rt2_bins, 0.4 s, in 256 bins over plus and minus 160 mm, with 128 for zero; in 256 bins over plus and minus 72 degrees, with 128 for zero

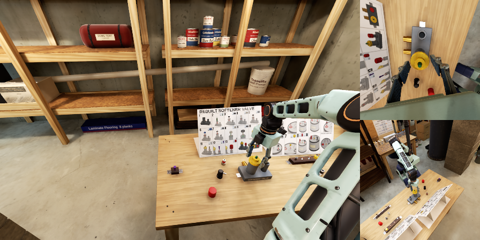R 469 -293 132, 0 0 -100, -93 -36 0, 67. Base. Camera 8 128 697, 83 -7 -56, -8 -100 0

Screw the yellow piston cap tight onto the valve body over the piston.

0 127 127 128 128 129 173 132 128 128 128
